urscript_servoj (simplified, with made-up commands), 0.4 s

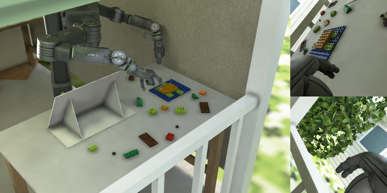R joints 79 136 -90 129 57 -28 41, 298 -560 273, 30 -15 -94, 85 -40 34, 69, tips 13 -2 104, 20 80 106, 5 80 105, -8 34 55, -18 33 50. L joints 55 37 -70 85 93 -62 -58, 500 94 63, 0 0 -100, 6 100 0, 81, tips 13 10 103, 20 -89 104, 5 -88 105, -8 -34 56, -18 -33 50. Torso joints 762. Base. Camera -37 -1831 1077, 19 82 -55, 97 -23 0
right: servoj([1.3834, 2.3734, -1.5667, 2.2596, 0.9989, -0.4946, 0.7124])
right: rq_move(36)
right: set_thumb([0.013, -0.002, 0.104])
right: set_index([0.020, 0.080, 0.106])
right: set_middle([0.005, 0.080, 0.105])
right: set_ring([-0.008, 0.034, 0.055])
right: set_little([-0.018, 0.033, 0.050])
left: servoj([0.9535, 0.6440, -1.2149, 1.4785, 1.6294, -1.0908, -1.0175])
left: rq_move(0)
left: set_thumb([0.013, 0.010, 0.103])
left: set_index([0.020, -0.089, 0.104])
left: set_middle([0.005, -0.088, 0.105])
left: set_ring([-0.008, -0.034, 0.056])
left: set_little([-0.018, -0.033, 0.050])
set_torso([0.762])
set_base([0.000, 0.000, 0.0000])

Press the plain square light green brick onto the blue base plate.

right: servoj([1.3814, 2.3752, -1.5678, 2.2570, 1.0027, -0.4894, 0.7085])
right: rq_move(35)
right: set_index([0.020, 0.080, 0.105])
left: servoj([0.9539, 0.6444, -1.2158, 1.4826, 1.6269, -1.0900, -1.0131])
left: set_thumb([0.013, 0.010, 0.104])
left: set_middle([0.005, -0.090, 0.105])
left: set_ring([-0.008, -0.034, 0.055])
set_base([-0.001, -0.003, -0.0219])
